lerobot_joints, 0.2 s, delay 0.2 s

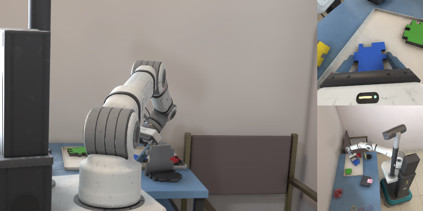R joints -55 72 48 26 100 31, 328 542 801, -69 -24 -68, -33 94 0, 96. Torso joints 447. Base. Camera -352 -1114 1278, 42 89 -16, 91 -42 5
{"j1.pos": -54.7, "j2.pos": 71.8, "j3.pos": 48.4, "j4.pos": 25.5, "j5.pos": 100.0, "j6.pos": 30.7, "grip.pos": 88, "t1.pos": 447.2, "forward.pos": 0.0, "left.pos": 0.0, "turn_left.pos": 0.0}

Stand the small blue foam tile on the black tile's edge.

{"j1.pos": -55.1, "j2.pos": 61.8, "j3.pos": 57.7, "j4.pos": 22.7, "j5.pos": 94.8, "j6.pos": 24.6, "grip.pos": 87, "t1.pos": 447.4, "forward.pos": 0.2, "left.pos": 0.0, "turn_left.pos": 0.0}
